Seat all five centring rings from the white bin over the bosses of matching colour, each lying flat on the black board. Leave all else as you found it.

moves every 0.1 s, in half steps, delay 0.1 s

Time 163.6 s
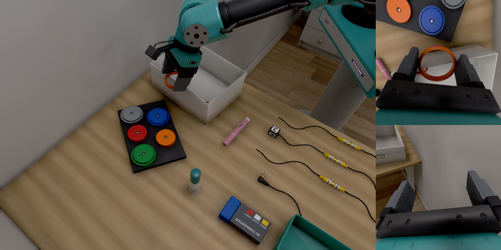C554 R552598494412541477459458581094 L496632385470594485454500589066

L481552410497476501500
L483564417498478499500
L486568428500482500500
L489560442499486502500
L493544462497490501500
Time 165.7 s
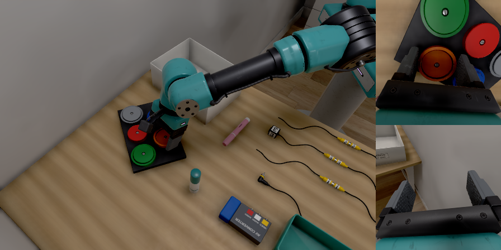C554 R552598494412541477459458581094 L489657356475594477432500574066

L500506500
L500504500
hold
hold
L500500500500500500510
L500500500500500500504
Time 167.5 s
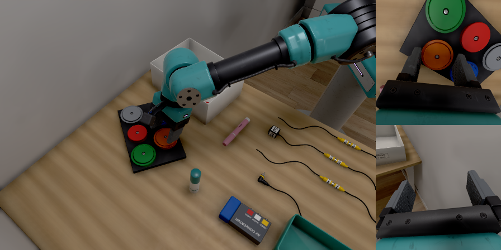C554 R552598494412541477459458581094 L491649357475594475428499569053

L529462526496466507500
L532462529496464507500
L534462532494464506500
L534462532494462506500
L534464530496462507500
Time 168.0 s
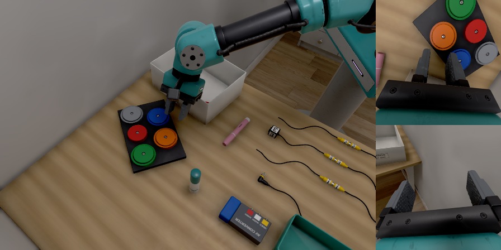C554 R552598494412541477459458581094 L500639366479591464409496542030

L534472532496464507500
L534480532496464507500
L533488534496464505500
L534496532494462504500
L533502534494462506500
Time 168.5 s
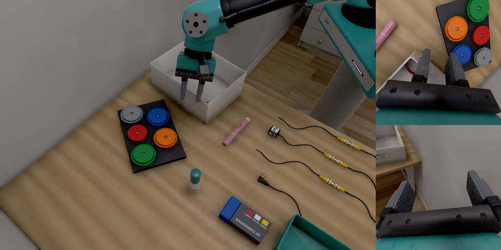C554 R552598494412541477459458581094 L509633374488588454401491509030

L535508535496464507500
L534514536496464507500
L533520534496464507500
L528530530496470505500
L522538522497476503500
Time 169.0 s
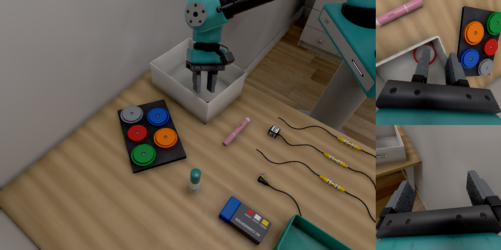C554 R552598494412541477459458581094 L519637384499585448405484475030

L513538513497486501500
L504530506499494502500
L501518503
hold
hold
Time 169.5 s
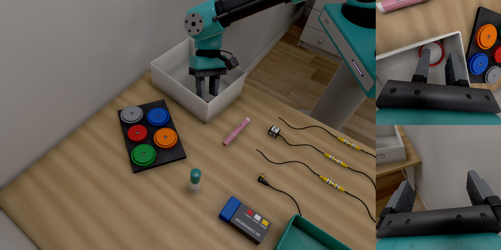C554 R552598494412541477459458581094 L521644386502585447408481466030

hold
L501516498501500498477
L501532498
L501548498
L501556498500502500500
L501550503498502499500
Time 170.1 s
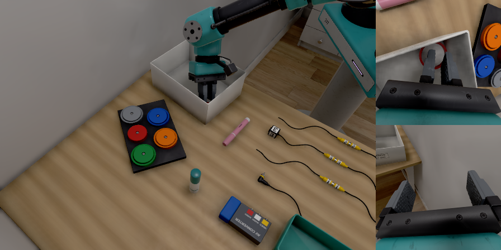C554 R552598494412541477459458581094 L521651386503585447408483466010

L503534509497500497500
L505518518490502491500
L506508527486502485500
L505500535481502481500
L505500535478502478500
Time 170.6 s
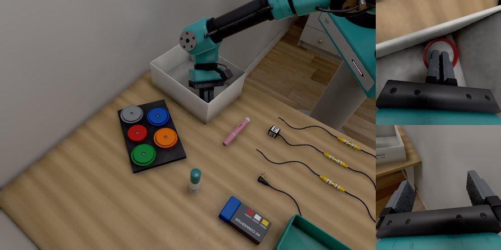C554 R552598494412541477459458581094 L522659390508581442406487469004

L503496530481504481500
L501494523484502484500
L500486513490500491500
L498474506496500494540
L499472497499500497540
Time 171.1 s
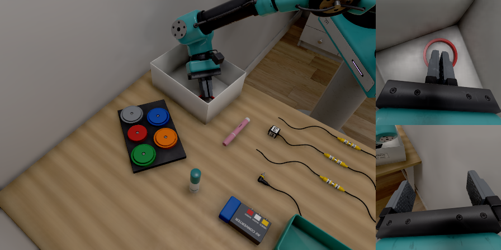C554 R552598494412541477459458581094 L523657397519569430404497472004

L499476497498500499540
L498484493498500499540
L499492491497502497540
L497498489497500497540
L499498489497500497537
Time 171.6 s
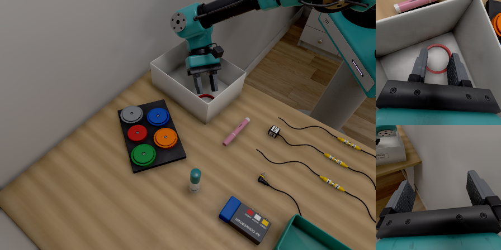C554 R552598494412541477459458581094 L522651395520567428404499473041

L499498489
L499498491499500497500
L498498493499500497500
hold
L499500497498500499500
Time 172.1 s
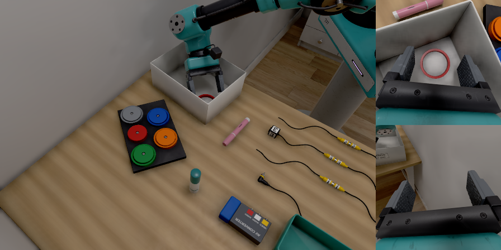C554 R552598494412541477459458581094 L522651393521565427404501473078

hold
hold
hold
L503502499500496500500
L504506495500492500500
L504514493500490500500
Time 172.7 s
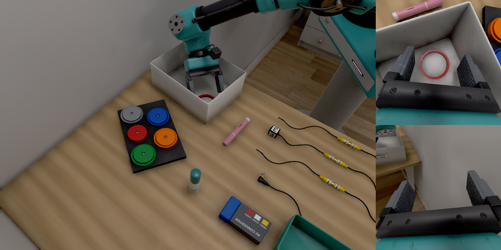C554 R552598494412541477459458581094 L522651393522564427404501471078

L504524495499490502500
L503528497499492502500
L503526499
L500520500
L500512500
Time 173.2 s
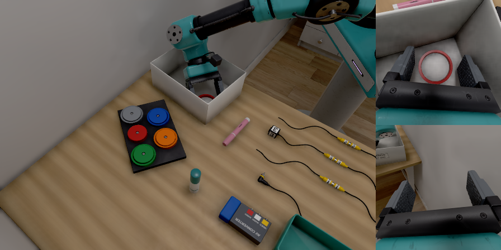C554 R552598494412541477459458581094 L523657391527564428407500464078

hold
hold
L500500500500500500478
hold
hold
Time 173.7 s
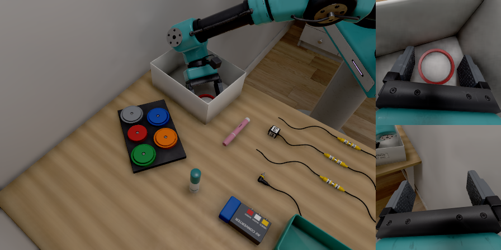C554 R552598494412541477459458581094 L523658391527564428407500464076

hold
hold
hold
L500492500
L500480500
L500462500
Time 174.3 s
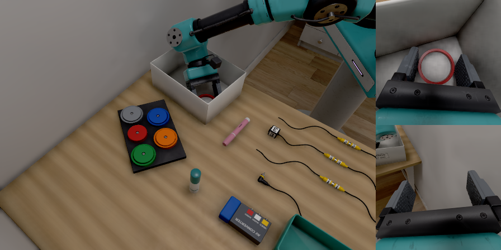C554 R552598494412541477459458581094 L523658391527564428407500464066

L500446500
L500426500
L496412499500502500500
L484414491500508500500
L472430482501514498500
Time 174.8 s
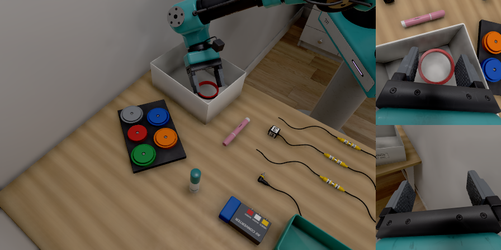C554 R552598494412541477459458581094 L523641391526564428406500465066

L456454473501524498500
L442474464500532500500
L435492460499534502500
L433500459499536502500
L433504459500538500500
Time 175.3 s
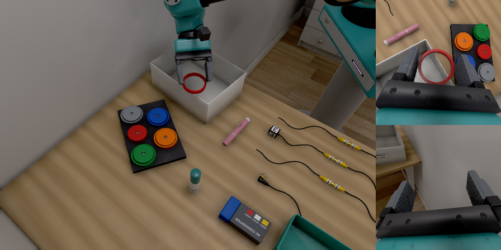C554 R552598494412541477459458581094 L510629383509565424401500488066

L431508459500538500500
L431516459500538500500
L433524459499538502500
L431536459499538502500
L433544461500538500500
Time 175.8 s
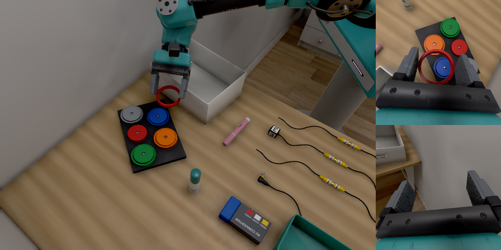C554 R552598494412541477459458581094 L491632372483565426403501523066

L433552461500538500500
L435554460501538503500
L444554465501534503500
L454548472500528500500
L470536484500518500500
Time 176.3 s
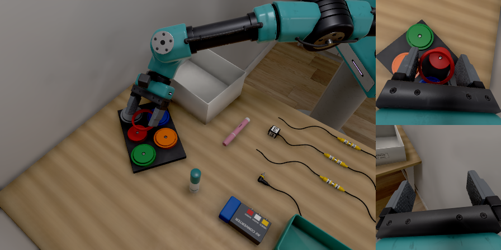C554 R552598494412541477459458581094 L474645361459565436416500554066

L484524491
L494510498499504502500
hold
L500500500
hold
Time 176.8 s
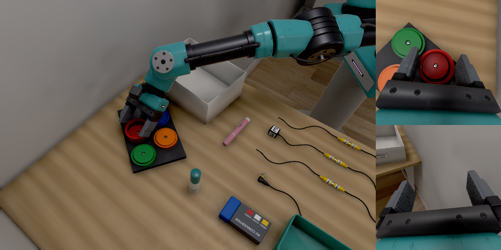C554 R552598494412541477459458581094 L470650359453564439421500561066

hold
L500502500500504500500
L498502499499510502500
L498500499499520504500
L497500501496528505500
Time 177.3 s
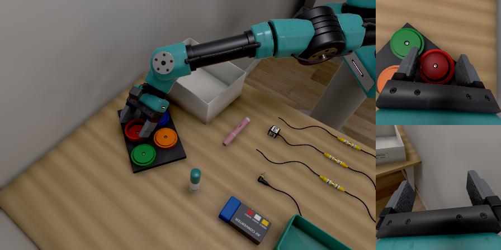C554 R552598494412541477459458581094 L469650359451564441423500564066

L499500502496532505500
L499502502496532505500
L499500502496532505500
L499502504498530506500
L499502502499522504500
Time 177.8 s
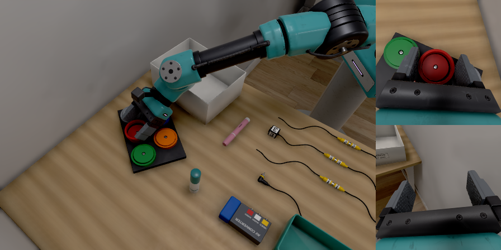C554 R552598494412541477459458581094 L469650360433558455444500583066

L500500500499514504500
L500500500
L500500500500502500500
hold
hold
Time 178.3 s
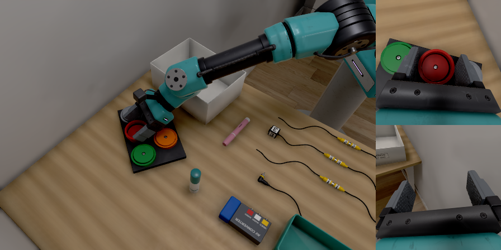C554 R552598494412541477459458581094 L469651360426556463455500589066

L500500500499504502500
L500500500499510502500
L500498500499514504500
L498498499499518504500
L500498500499516504500
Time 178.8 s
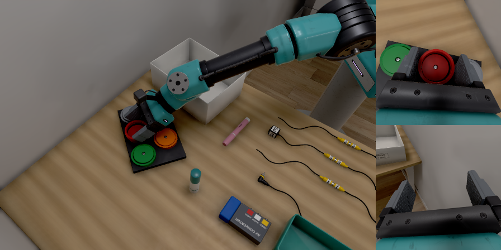C554 R552598494412541477459458581094 L469650360423555467461500592066

L500500500499512504500
hold
hold
hold
L500500500500504500500
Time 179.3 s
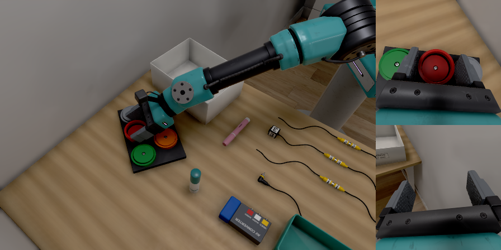C554 R552598494412541477459458581094 L468650360419553474469500595066

L500500500499508502500
L502500501499510502500
L501500503499512502500
L502500501499510504500
L500498500499508504500
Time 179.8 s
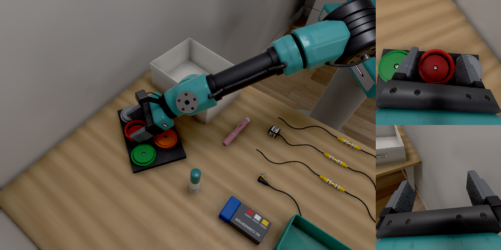C554 R552598494412541477459458581094 L469650360417552479476500597066

L500498500
hold
hold
hold
L500502500
L500504500
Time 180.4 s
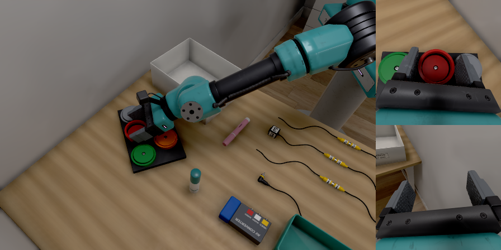C554 R552598494412541477459458581094 L469650360415550482479500598066

L500506500
L500508500502500501500
L500510500
L500508500
L499506502
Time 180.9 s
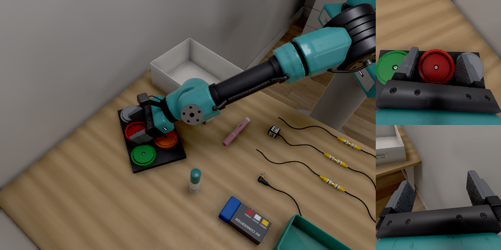C554 R552598494412541477459458581094 L469652360415550482479500598066

L500506500
hold
L500502500
hold
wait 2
L500500500500500500510
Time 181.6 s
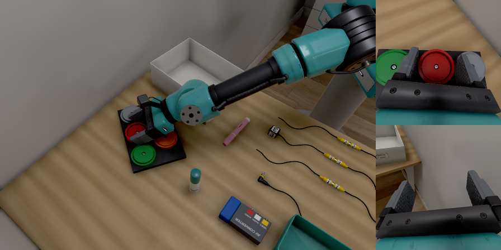C554 R552598494412541477459458581094 L469653360415550482479500598066

hold
hold
L500500500500500500494
hold
hold
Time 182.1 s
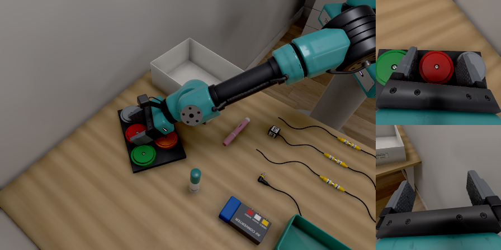C554 R552598494412541477459458581094 L469653360415550482479500598067

L500500500
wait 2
L500494500
L500486500
L500472500
L502460501
L506444502
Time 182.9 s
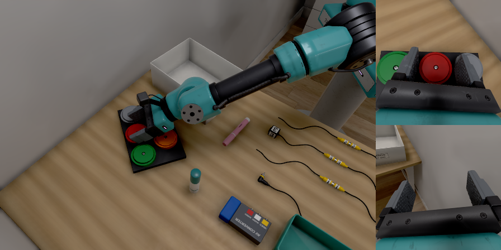C554 R552598494412541477459458581094 L469650360415550482479500598066

L510432503500500500528
L513420504
L515422507
L513438506
L509462505
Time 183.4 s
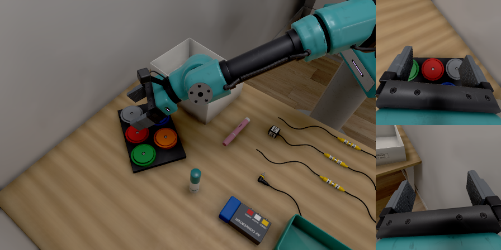C554 R552598494412541477459458581094 L472631361415550482479500598089

L504482501
L500494500
hold
L500500500
hold
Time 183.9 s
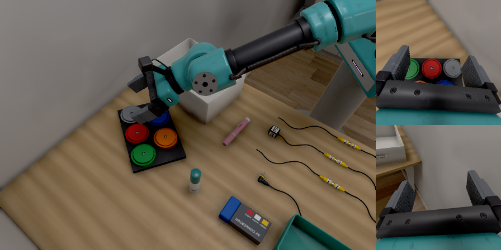C554 R552598494412541477459458581094 L473626362415550482479500598094

hold
hold
hold
hold
hold
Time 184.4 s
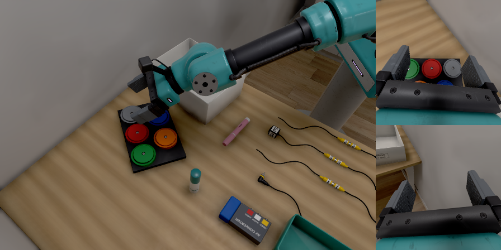C554 R552598494412541477459458581094 L473626362415550482479500598094

done
